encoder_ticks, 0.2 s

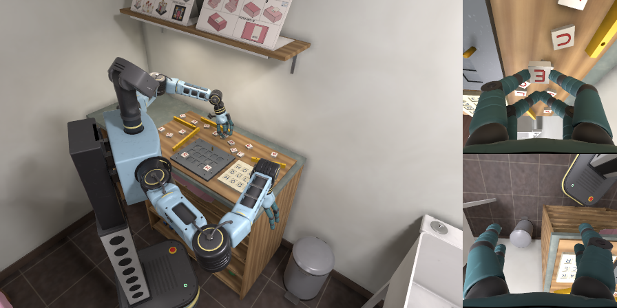R joints 103 83 -95 120 -85 96 97, 392 -343 164, 0 0 -100, -50 86 0, 112, tips 19 -66 131, 19 66 131, -19 66 131, -19 -66 131. L joints 96 58 -106 91 -80 59 65, 558 262 84, 23 -26 -94, 81 58 3, 23, tips 18 19 130, 19 -20 131, -19 -4 127, -19 6 127. Torso joints 713. Base. Camera -15 -844 967, 37 68 -64, 90 -44 5
3216,2988,965,3410,1084,3136,3153,112,19,-66,131,19,66,131,-19,66,131,-19,-66,131,3140,2708,837,3083,1134,2724,2790,23,18,19,130,19,-20,131,-19,-4,127,-19,6,127,713,0,0,2048

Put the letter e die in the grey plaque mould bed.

3217,2987,966,3409,1084,3138,3153,112,19,-66,131,19,66,131,-19,66,131,-19,-66,131,3133,2808,853,3190,1229,2791,2404,8,18,-6,117,19,21,106,-19,24,106,-19,-22,107,711,0,0,2048
